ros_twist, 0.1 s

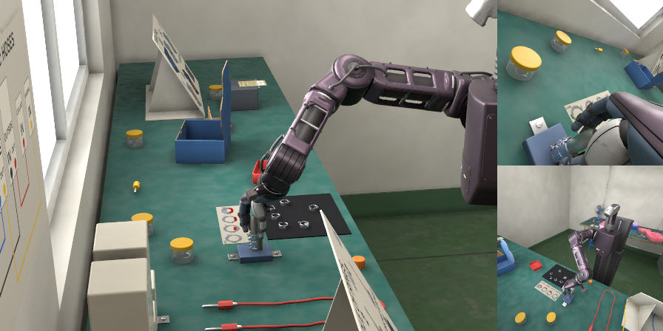R 551 58 62, 0 0 -100, 67 -75 0, 31, tips 13 18 105, 20 61 106, 5 61 106, -8 33 54, -18 33 49. Base. Camera 332 1583 819, 14 -92 -37, -99 -14 -2

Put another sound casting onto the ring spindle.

twist: {linear: {x: 0.000, y: -0.001, z: 0.027}, angular: {x: 0.00, y: 0.00, z: 0.00}}
gripper: {position: 0.031}
thumb: {thumb_x: 0.000, thumb_y: 0.000, thumb_z: 0.000}
index: {index_x: 0.000, index_y: 0.000, index_z: 0.000}
middle: {middle_x: 0.000, middle_y: 0.000, middle_z: 0.000}
ring: {ring_x: 0.000, ring_y: 0.000, ring_z: 0.000}
little: {little_x: 0.000, little_y: 0.000, little_z: 0.000}
cmd_vel: {linear: {x: 0.000, y: 0.000}, angular: {z: 0.00}}
